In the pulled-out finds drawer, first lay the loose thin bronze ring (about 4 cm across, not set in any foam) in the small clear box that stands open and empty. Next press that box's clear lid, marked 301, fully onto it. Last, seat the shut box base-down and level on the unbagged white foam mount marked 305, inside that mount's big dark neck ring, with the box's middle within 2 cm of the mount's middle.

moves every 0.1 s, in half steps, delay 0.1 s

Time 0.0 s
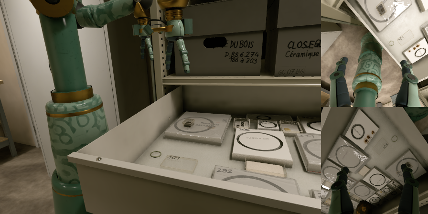C517 R508512366500600500463500593083t500451596i500549597e477439320 L488508422499600500537500407083t500550596i500451597e428469442

R496498501 L496498501
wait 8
R496500501500498500500t500501500i500499500
R494504507500490500500t500508499i500489497 L494500502
R490510514500480500500t500512496i500488496 L489500504
R483520523499464498500t500511494i500489493 L480498509
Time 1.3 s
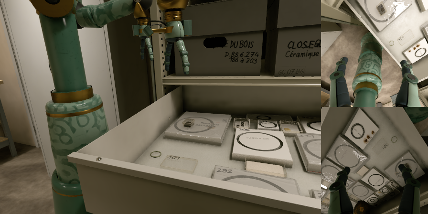C517 R507513367499600500456500590070t500458596i500539596e477440320 L487508422499600500537500407083t500550596i500451597e427470442

R478526532499450498500t500509491i500489490 L473498512
R473530536500444500500t500506494i500496495 L467498514
R473532536500442500500t500504495i500496496 L461498516
R474532535500442500500t500503496i500498497 L458500520
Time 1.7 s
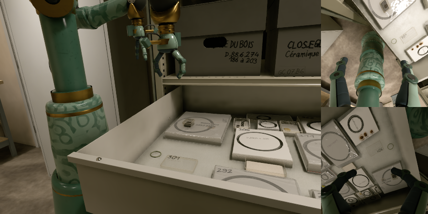C517 R502520374500600500425500566051t500468587i500530588e477446325 L481508425500600500537500407083t500550596i500451597e421470444

R474532533500442500500t500503500i500497500 L458500520
R474532535500442500500t500507501i500489498 L456498518
R473532536500442500500t500502499i500501500 L456498518
R473532536499440498500t500505497i500497502 L458500518
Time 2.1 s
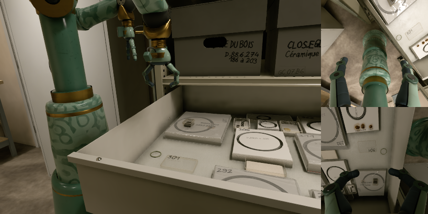C517 R497527381500600500404500528039t500474586i500523586e478450332 L472508429500600500537500407083t500550596i500451597e412470447

R473532536500442500500t500497498i500505499 L459500517
R474530535500442500500i500503499 L465500515
R476528532502446499500 L471498513
R482522526502458499500 L478498510
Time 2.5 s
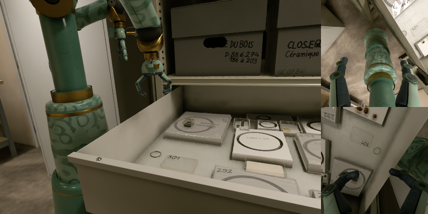C517 R492534388500600500401500486046t500471584i500528586e479455339 L465508432499600500537500407083t500550596i500451597e405469450

R485516516500472500500 L486500507e490498512
R492508507500484500500
hold
R498498501
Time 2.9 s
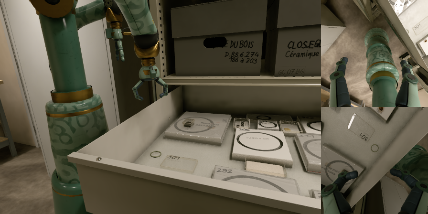C517 R491536391500600501404500472047t500470584i500528586e480456341 L463508433500600500537500407083t500550596i500451597e403469451

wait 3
R496498500 L496498500
L494498500
hold
R496498501
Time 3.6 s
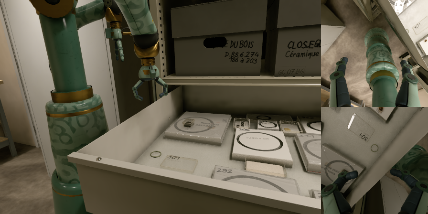C517 R490536391500600501404500472047t500470584i500528586e480456341 L463508433499600500537500407083t500550596i500451597e403469451

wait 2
L498500501
R498498501 L498502501
Re499506496 L498506501e501508502
Re502510493 L498512501e501514502
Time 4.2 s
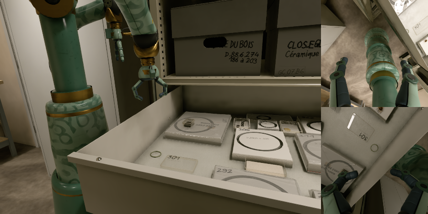C517 R490536391500600501404500472047t500470584i500528586e479456341 L463508433500600500537500407083t500550596i500451597e403469452

Re504512492 L496514501e500518500
Re505512490 L496518501e500520500
Re505514490 L497522499e500524500
R498496501e506516487 L497526499e500526500
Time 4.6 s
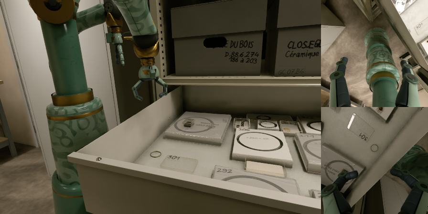C517 R490536391500600501404500472047t500470584i500528586e480459339 L463513433499600500537500407083t500550596i500451597e403474452

Re506518487 L498528501e500530500
Re506522487 L496532501e500534500
Re506524487 L498534501e500536500
Re508524486 L498536501e500538500
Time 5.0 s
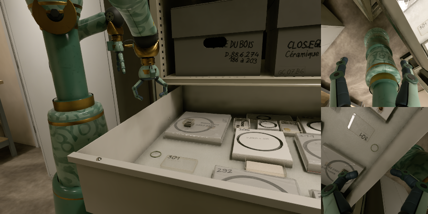C517 R490536391500600501404500472047t500470584i500528586e481462336 L463519433499600500537500407083t500550596i500451597e403479452

Re508526486 L498538501e500540500
Re508526486 L498542501e500542500
Re509526488 L496542501e500542500
Re509526488 L496544501e500542500
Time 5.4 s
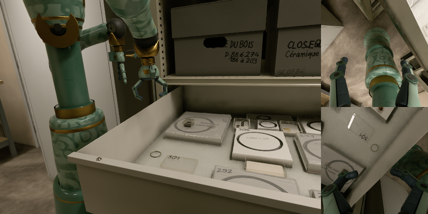C517 R491536391500600501404500472047t500470584i500528586e483469333 L463529433500600500537500407083t500550596i500451597e403489452

Re507528491 L498544501e500542500
Re507528491 L498544501e500542500
Re508528493 L498544501e500542500
Re508528493 L498546501e500542500
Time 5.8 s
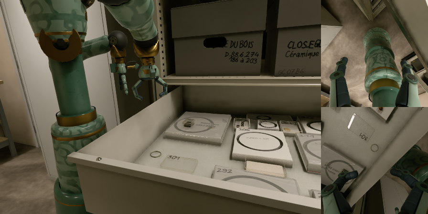C517 R490536391500600501404500472047t500470584i500528586e485475331 L463539433499600500537500407083t500550596i500451597e403498452

Re508528493 L498542501e501542502
Re509528495 L498540501e501542502
Re509528495 L496540501e500542500
Re509530495 L496540500e500542500
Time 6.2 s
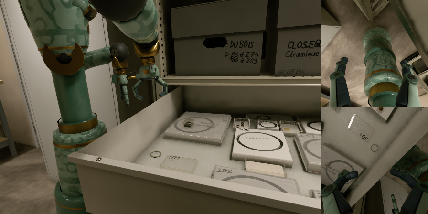C517 R491536391500600501404500472047t500470584i500528586e486479329 L463547433499600500537500407083t500550596i500451597e403505452

Re509530497 L497538499e500542500
Re509528497 L498536501e502542499
R496500501e510530498 L498534501e502542499
Re510528498 L498530501e501540502
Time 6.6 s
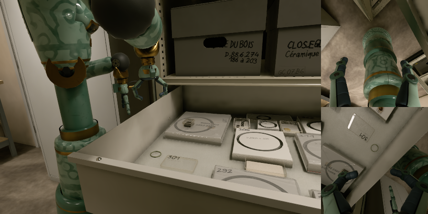C517 R490536391500600501404500472047t500470584i500528586e488487328 L463556433499600500537500407083t500550596i500451597e403516452

Re508522499 L498526501e501532502
Re506518500 L498522501e500524500
Re504516500 L498520501e500520500
R498500501 L496516501e500516500
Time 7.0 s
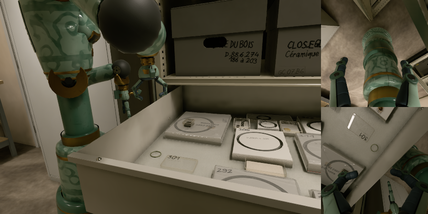C517 R490536391500600501404500472047t500470584i500528586e490491328 L463561433500600500537500407083t500550596i500451597e403521452

L496512501e500512500
R498502501 L498508501e500508500
L498504501e500504500
L498502501
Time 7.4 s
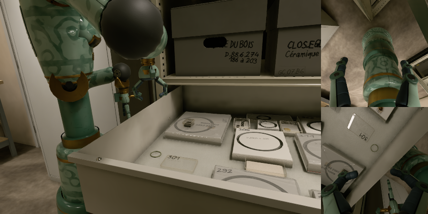C517 R490536391500600501404500472047t500470584i500528586e490493328 L463563433500600500537500407083t500550596i500451597e403524452

hold
hold
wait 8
R504506500498502501500
R516516503497506503500
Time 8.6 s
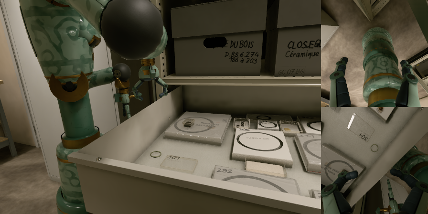C517 R490536391500600501404500472047t500470584i500528586e490493328 L463563433500600500537500407083t500550596i500451597e403524452

R527528503498510505500e507502508
R537540503496514508500e510500511
R549550499497518510500e511500513
R558556496497520510500e512502515
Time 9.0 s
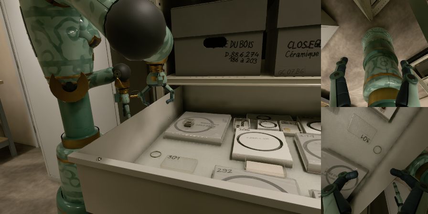C517 R498543391495600498402494481047t500470584i500528586e492493330 L463563433500600500537500407083t500550596i500451597e403524452

R569560490496524508500e515502518
R577562482498528505500e516502520
R583560476499530503500e516500520
R584556467500532500500e516500522
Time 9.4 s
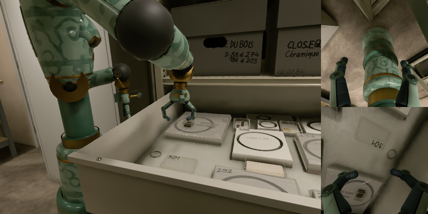C517 R511555389489599498401489497047t500470584i500528586e495494333 L463563433500600500537500407083t500550596i500451597e403524452

R585550460500532496500e516498520
R585542454500532494500e514498520
R580532451499530492500e514498520
R569524451498526490500e513498519
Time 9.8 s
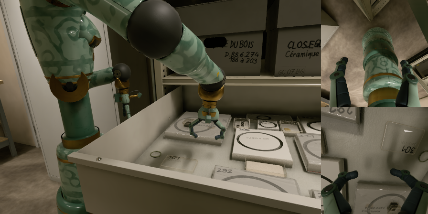C517 R532567379491600501403491523047t500470584i500528586e499493339 L463563433500600500537500407083t500550596i500451597e403524452

R557516453498522488500e512500515
R546510462498518490500e509498512
R533504473497514492500
R518500485498508494500
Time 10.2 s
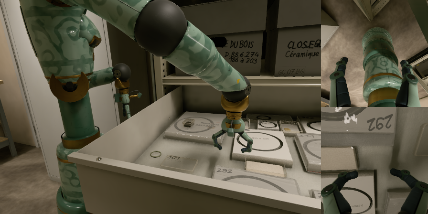C517 R544571370498600501407498538047t500470584i500528586e500493341 L463563433499600500537500407083t500550596i500451597e403524452

R506498493
hold
hold
hold
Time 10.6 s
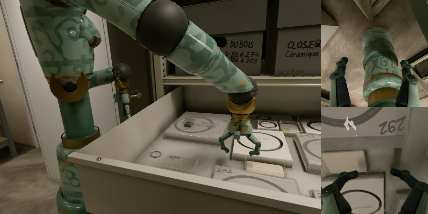C517 R546571368500600500408500540047t500470584i500528586e500493341 L463563433499600500537500407083t500550596i500451597e403524452

R496506500
R497514499
R497522499
R498528501
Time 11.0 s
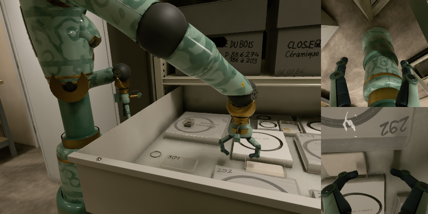C517 R546573368500600500408500540047t500470584i500528586e500494342 L463563433499600500537500407083t500550596i500451597e403524452

R497524499
R496516501
R491506503
R481500507
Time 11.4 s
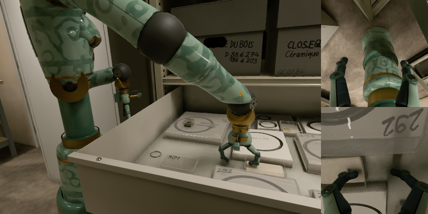C517 R545578368500600500408500540047t500470584i500528586e500497346 L463563433499600500537500407083t500550596i500451597e403524452

R470498511
R463498516
R469498514
R478498510
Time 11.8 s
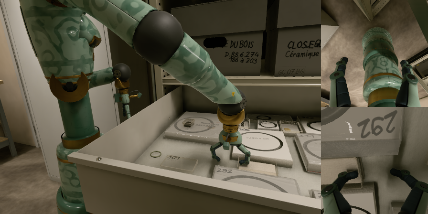C517 R540578370500600500408500540047t500470584i500528586e499497342 L463563433499600500537500407083t500550596i500451597e403524452

R487498505
R494498502
hold
hold
R500494500
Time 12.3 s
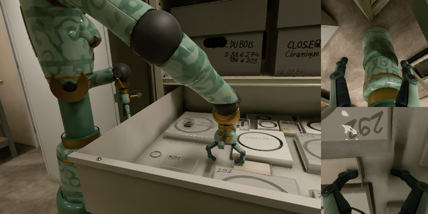C517 R538578371500600500408500540047t500470584i500528586e498496341 L463563433499600500537500407083t500550596i500451597e403524452

R500488500
R496476501
R489468506
R469472514500496500500
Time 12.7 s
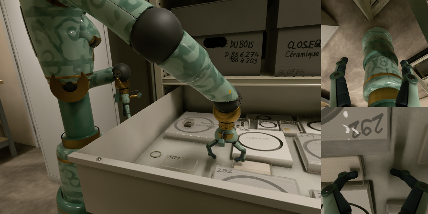C517 R538575371500600500408500540047t500470584i500528586e498494338 L463563433499600500537500407083t500550596i500451597e403524452

R448482521500492500500
R439490525502484499500
R437494525504474500500
R437498525504468500500
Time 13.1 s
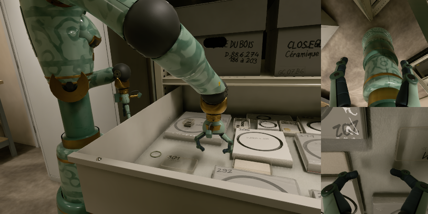C517 R529572375500600500406500534047t500470584i500528586e496493334 L463563433499600500537500407083t500550596i500451597e403524452

R437500525504464500500
R437500525504464500500
R439498525504464500500
R439498525504464500500
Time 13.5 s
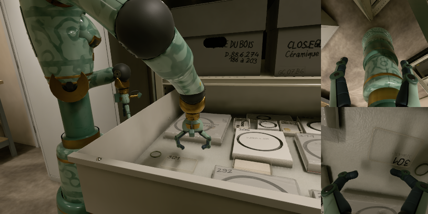C517 R516572380499600504400499509047t500470584i500528586e494493332 L463563433499600500537500407083t500550596i500451597e403524452

R439500525504462500500
R439500527506462498500
R439500527506464498500e500504506
R441500524504464500500e501506508
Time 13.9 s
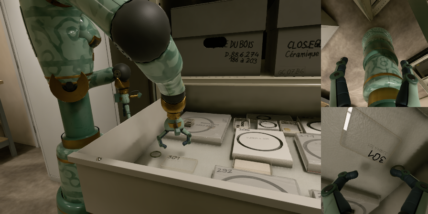C517 R503572386498600507402499481047t500470584i500528586e493495331 L463563433499600500537500407083t500550596i500451597e403524452

R443498523504466500500
R454498519503474501500
R468500512502482499500
R485500506
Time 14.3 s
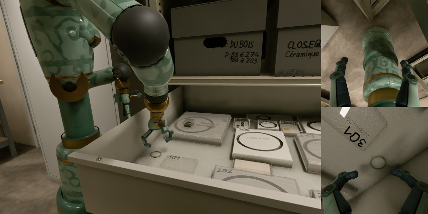C517 R492572391495599509409500458047t500470584i500528586e492496333 L463563433499600500537500407083t500550596i500451597e403524452

hold
R496498501
hold
R498500501
R498506501
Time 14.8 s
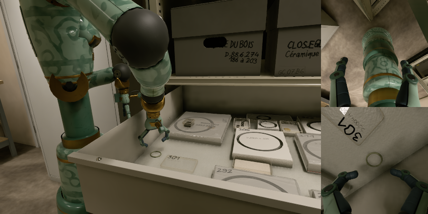C517 R490572391496599510411500455047t500470584i500528586e492497333 L463563433500600500537500407083t500550596i500451597e403524452

R498512501
R498522501500498500500
R498528501
R498526501
